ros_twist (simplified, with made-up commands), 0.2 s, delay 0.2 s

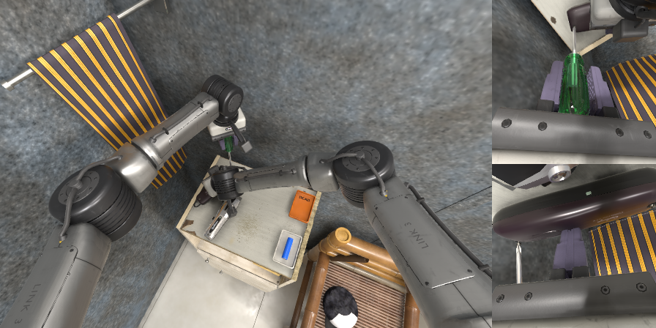R 591 30 53, 52 25 -82, -43 90 0, 0. L 634 -30 201, -1 0 -100, -19 98 0, 28. Base. Head -10 60. Camera 226 -12 767, 49 -9 -87, -17 -98 0

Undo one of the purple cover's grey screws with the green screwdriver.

right_twist: {linear: {x: 0.000, y: 0.000, z: 0.000}, angular: {x: 0.00, y: 0.00, z: 0.00}}
right_gripper: {position: 0.000}
left_twist: {linear: {x: -0.003, y: -0.005, z: 0.000}, angular: {x: -0.03, y: 0.02, z: -2.15}}
left_gripper: {position: 0.000}
cmd_vel: {linear: {x: 0.000, y: 0.000}, angular: {z: 0.00}}
head: {pan: 0.00, tilt: 0.00}
